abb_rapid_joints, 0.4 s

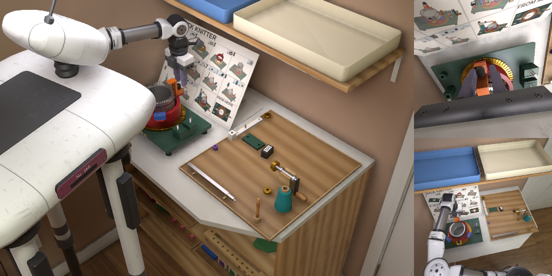R joints -62 110 94 92 70 86 -14, 762 135 154, -1 -1 -100, -26 -97 1, 28. Torso joints 570. Base. Camera -428 -785 1179, 62 42 -66, 55 -84 -2
MoveAbsJ [-61.5,110.0,93.6,91.9,69.6,86.3,-13.9], vmax, fine, tool0;
g_MoveTo 27.7;
Set_torso [570.1];
Set_base [0.0,0.0,0.0];

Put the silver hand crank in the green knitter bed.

MoveAbsJ [-58.9,110.6,91.8,98.9,69.3,85.6,-14.0], vmax, fine, tool0;
